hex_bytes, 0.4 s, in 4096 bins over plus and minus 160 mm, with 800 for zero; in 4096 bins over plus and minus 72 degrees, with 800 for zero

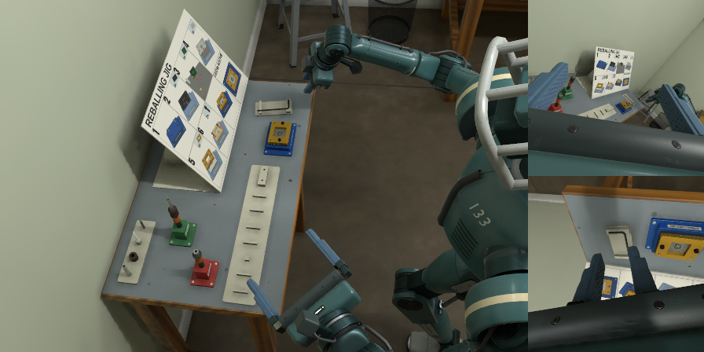R 21 1108 1076, -35 90 25, 2 28 -96, 30. L -40 794 390, -54 7 84, 79 -30 53, 110. Base. Camera 1240, -7 82 57, 100 9 0

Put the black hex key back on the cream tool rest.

80E7FD807800800800B9D800800800800800800000800800800
